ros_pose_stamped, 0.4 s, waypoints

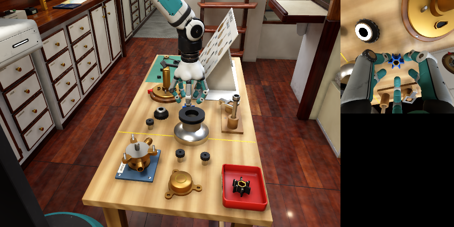R 554 405 54, 0 1 -100, 91 42 0, 58, tips 0 -37 147, 35 -11 147, 22 30 146, -21 30 147, -35 -11 146. Base. Camera 685 -391 529, -20 80 -56, 97 23 -2
pose: {position: {x: 0.5540, y: 0.4051, z: 0.0541}, orientation: {x: -0.538, y: -0.843, z: -0.002, w: 0.002}}
gripper: {position: 0.0577}
thumb: {thumb_x: 0.0000, thumb_y: -0.0369, thumb_z: 0.1466}
index: {index_x: 0.0350, index_y: -0.0110, index_z: 0.1470}
middle: {middle_x: 0.0219, middle_y: 0.0301, middle_z: 0.1463}
ring: {ring_x: -0.0213, ring_y: 0.0296, ring_z: 0.1467}
little: {little_x: -0.0350, little_y: -0.0113, little_z: 0.1464}
base: {forward: 0.0000, left: 0.0000, turn_left: 0.000}

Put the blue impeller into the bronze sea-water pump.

pose: {position: {x: 0.5524, y: 0.4023, z: 0.0203}, orientation: {x: -0.544, y: -0.839, z: -0.002, w: -0.001}}
index: {index_x: 0.0351, index_y: -0.0109, index_z: 0.1469}
middle: {middle_x: 0.0220, middle_y: 0.0302, middle_z: 0.1462}
ring: {ring_x: -0.0214, ring_y: 0.0297, ring_z: 0.1466}
little: {little_x: -0.0350, little_y: -0.0115, little_z: 0.1463}
base: {forward: -0.0002, left: 0.0000, turn_left: 0.000}
